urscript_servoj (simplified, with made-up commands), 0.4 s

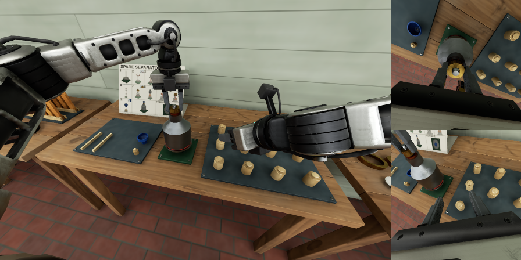R joints 124 33 -121 132 -133 45 88, 430 -18 191, 61 45 -65, 59 -81 0, 57. L joints 103 36 -90 81 -81 99 61, 511 190 213, 1 0 -100, 26 -97 0, 35. Torso joints 420. Camera 124 20 444, 75 18 -63, 23 -97 0
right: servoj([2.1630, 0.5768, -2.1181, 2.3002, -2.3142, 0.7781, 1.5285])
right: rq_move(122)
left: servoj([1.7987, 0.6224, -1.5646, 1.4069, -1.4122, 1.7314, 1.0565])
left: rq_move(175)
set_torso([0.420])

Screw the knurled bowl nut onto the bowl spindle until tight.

right: servoj([2.1642, 0.5753, -2.1165, 2.3023, -2.3140, 0.7811, 1.5307])
left: servoj([1.7672, 0.6275, -1.5149, 1.4174, -1.4409, 1.7622, 0.1532])
left: rq_move(255)
